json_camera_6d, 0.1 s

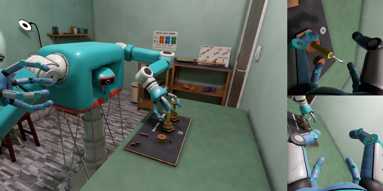R -243 -22 411, 92 -5 39, 38 36 -85, 76, tips 0 -45 123, 44 0 123, 0 44 123, -44 0 123. L 126 73 772, 58 80 -17, 82 -57 8, 88, tips 0 51 124, 50 0 124, 0 -50 125, -50 0 125. Base. Camera 469, 3 -93 -37
{"right": {"position": [-0.243, -0.022, 0.411], "rotation": [0.099, -0.930, -0.353, 0.375, 0.363, -0.853], "gripper": 0.076, "thumb": [0.000, -0.045, 0.123], "index": [0.044, 0.000, 0.123], "middle": [0.000, 0.044, 0.123], "ring": [-0.044, 0.000, 0.123]}, "left": {"position": [0.126, 0.073, 0.772], "rotation": [0.031, 0.190, 0.981, 0.817, -0.571, 0.084], "gripper": 0.088, "thumb": [0.000, 0.051, 0.124], "index": [0.050, 0.000, 0.124], "middle": [0.000, -0.050, 0.125], "ring": [-0.050, 0.000, 0.125]}, "base": [0.000, 0.000, 0.000]}

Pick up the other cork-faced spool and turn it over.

{"right": {"position": [-0.244, -0.022, 0.411], "rotation": [0.099, -0.931, -0.353, 0.375, 0.363, -0.853], "gripper": 0.076, "thumb": [0.000, -0.045, 0.123], "index": [0.045, 0.000, 0.123], "middle": [0.000, 0.045, 0.123], "ring": [-0.045, 0.000, 0.123]}, "left": {"position": [0.125, 0.072, 0.772], "rotation": [0.031, 0.189, 0.981, 0.816, -0.571, 0.084], "gripper": 0.099, "thumb": [0.000, 0.056, 0.123], "index": [0.056, 0.000, 0.123], "middle": [0.000, -0.056, 0.124], "ring": [-0.057, 0.000, 0.123]}, "base": [0.000, 0.000, 0.000]}
